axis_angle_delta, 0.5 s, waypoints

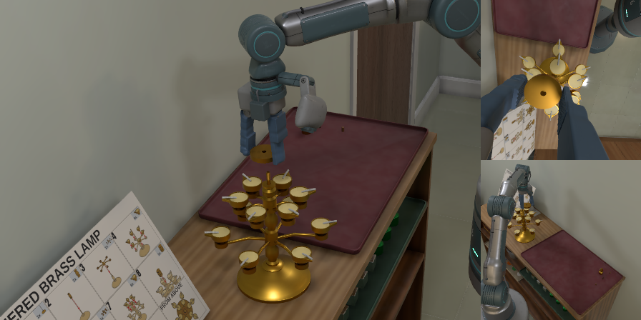R 619 225 1147, -7 4 -100, -87 49 8, 57. Base. Camera 515 1593 1961, 11 -85 -51, -99 -9 -6

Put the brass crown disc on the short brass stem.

position: 0.9 6.9 0.0; rotation: 0.96 -0.26 0.08 0.4; gripper: 4.7
base: 0.0 0.0 0.0
